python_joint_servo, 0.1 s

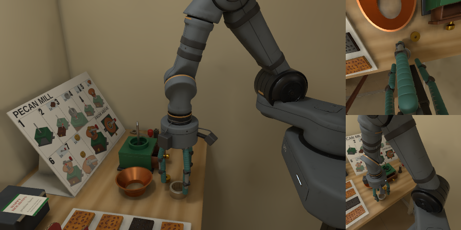R joints 40 -58 29 134 -5 19 -17, 438 -13 49, 0 0 -100, 51 -86 0, 76. Torso joints 808. Camera 361 590 544, 14 -90 -42, -99 -16 0
arm.servo_j([0.693, -1.018, 0.514, 2.342, -0.082, 0.330, -0.293])
arm.gripper.move(0.076)
torso.move(0.808)

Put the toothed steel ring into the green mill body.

arm.servo_j([0.698, -1.020, 0.515, 2.342, -0.064, 0.326, -0.312])
